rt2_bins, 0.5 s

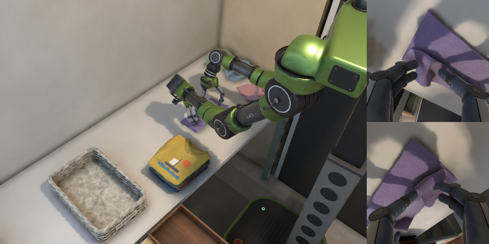R 553 -132 861, -42 8 -90, -68 -69 25, 36, tips 0 -27 145, 12 26 147, -12 26 146. L 556 10 861, -44 -3 -90, 44 -88 -18, 36, tips 0 27 145, 12 -26 146, -12 -26 146. Base. Camera -140 978 2050, 44 -54 -72, -77 -64 1

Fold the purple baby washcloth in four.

0 122 129 124 126 102 128 182 128 128 128 128 128 128 128 128 128 122 127 124 126 100 128 182 128 128 128 128 128 128 128 128 128 128 128 128
